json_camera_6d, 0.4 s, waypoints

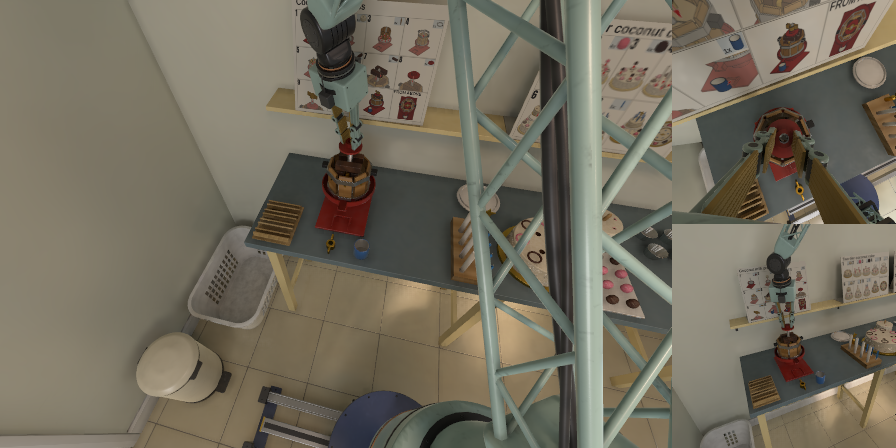R 43 -264 874, 18 42 89, 73 55 -40, 32. Base. Camera 844, 0 -59 -81
{"arm": {"position": [0.043, -0.264, 0.874], "rotation": [0.661, -0.721, 0.208, 0.730, 0.552, -0.404], "gripper": 0.032}, "base": [0.000, 0.000, 0.000]}

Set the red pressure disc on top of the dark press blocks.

{"arm": {"position": [0.044, -0.253, 0.890], "rotation": [0.661, -0.720, 0.213, 0.730, 0.549, -0.408], "gripper": 0.019}, "base": [0.000, 0.000, 0.000]}
